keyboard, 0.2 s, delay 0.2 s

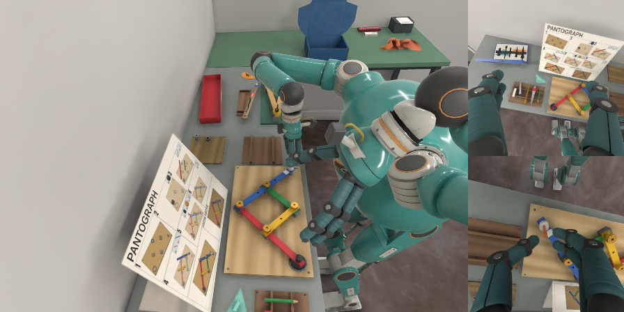R 156 700 750, 4 100 -6, 18 -7 -98, 21, tips 0 -20 145, 12 19 147, -12 18 146. L 89 374 305, -68 74 0, -6 -6 100, 126, tips 0 75 145, 12 -74 147, -12 -74 147. Base. Camera 809, -4 68 73, 100 6 0

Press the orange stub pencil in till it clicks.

R> d4 r2 s6 x1
